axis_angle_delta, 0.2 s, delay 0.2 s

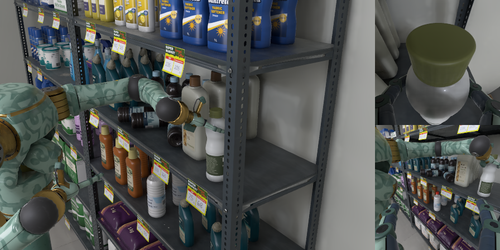R 252 -136 1343, -2 100 -7, 100 2 8, 83, tips 0 -50 96, 0 49 97. L 517 209 1339, 70 54 -47, 61 -79 0, 57, tips 0 34 96, 0 -34 97. Camera 643 -856 1780, -18 91 -38, 98 19 -1

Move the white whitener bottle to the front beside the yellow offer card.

right position: 0.0 0.0 0.0; rotation: -0.30 -0.95 0.01 0.1
left position: -0.5 -0.4 0.1; gripper: 6.8; thumb: 0.0 0.8 0.0; index: 0.0 -0.8 0.0
